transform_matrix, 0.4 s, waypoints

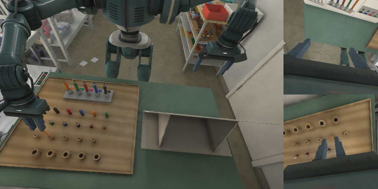R 675 -250 932, 29 0 -96, 1 -100 0, 22. L 393 396 1043, 0 0 -100, 0 -100 0, 110. Base. Camera 842 98 1420, -60 3 -80, -7 99 9
right matrix: 0.958 0.010 0.287 0.675 0.011 -1.000 0.000 -0.250 0.287 0.003 -0.958 0.932; gripper: 0.022
left matrix: 1.000 0.000 0.000 0.393 0.000 -1.000 0.000 0.396 0.000 0.000 -1.000 1.043; gripper: 0.110
base: 0.000 0.000 0.000

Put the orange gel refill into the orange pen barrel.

right matrix: 0.958 0.010 0.287 0.675 0.011 -1.000 -0.001 -0.250 0.287 0.004 -0.958 0.914
